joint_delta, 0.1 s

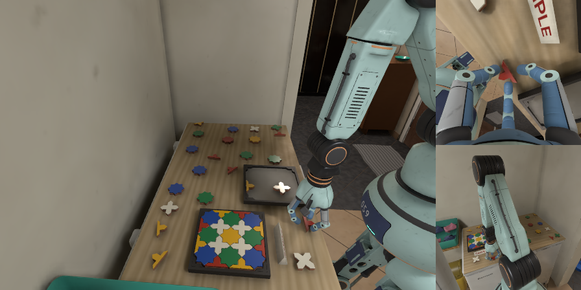R joints -9 27 141 -5 8 73, 301 47 33, 1 0 -100, 50 -87 0, 33, tips 0 -25 146, 22 13 146, -20 12 146. Torso joints 320. Base. Camera 513 549 591, 8 -85 -52, -100 -8 -1

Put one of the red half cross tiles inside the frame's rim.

R500509500494490505492t500504500i496498500m504498500 B500500500
